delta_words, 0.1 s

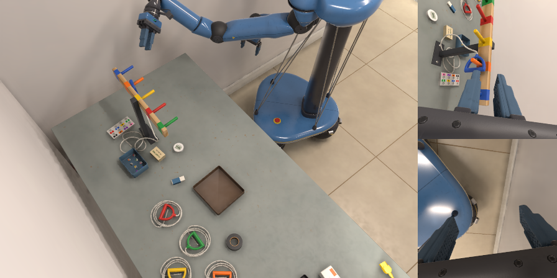R 184 1614 1617, -9 100 -1, -81 -7 59, 94. L -307 1050 1091, -18 38 -91, -49 -83 -25, 23. Base. Camera 2191, -4 86 52, 100 4 0

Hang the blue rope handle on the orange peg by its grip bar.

done
